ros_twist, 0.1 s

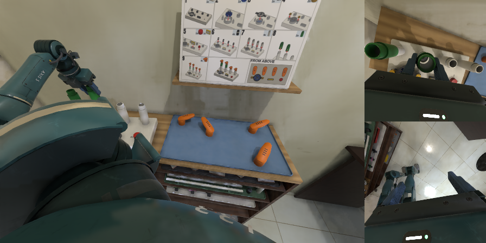R 282 -361 257, 0 0 -100, 0 -100 0, 110. L 119 756 234, 27 27 -92, 72 -69 0, 41. Base. Head 49 41. Camera 84 64 529, 49 57 -66, 76 -65 0

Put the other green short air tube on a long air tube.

right_twist: {linear: {x: 0.000, y: 0.000, z: 0.000}, angular: {x: 0.00, y: 0.00, z: 0.00}}
right_gripper: {position: 0.110}
left_twist: {linear: {x: 0.002, y: 0.004, z: -0.015}, angular: {x: 0.03, y: -0.03, z: 0.00}}
left_gripper: {position: 0.031}
cmd_vel: {linear: {x: 0.000, y: 0.000}, angular: {z: 0.00}}
head: {pan: 0.00, tilt: 0.00}
